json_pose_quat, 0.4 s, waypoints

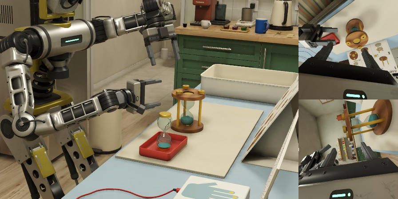R 475 48 953, 31 95 0, 0 0 -100, 76. L 463 117 1060, 39 -10 -92, 48 87 11, 90. Base. Camera 1401 -1405 1451, -53 80 -29, 83 56 3
{"right": {"position": [0.475, 0.048, 0.953], "rotation": [0.697, -0.699, 0.110, -0.112], "gripper": 0.076}, "left": {"position": [0.463, 0.117, 1.060], "rotation": [0.204, 0.254, 0.945, 0.004], "gripper": 0.090}, "base": [0.000, 0.000, 0.000]}

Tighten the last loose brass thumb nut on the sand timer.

{"right": {"position": [0.460, -0.002, 0.969], "gripper": 0.090}, "left": {"position": [0.461, 0.117, 1.062], "rotation": [0.207, 0.254, 0.945, 0.003]}}
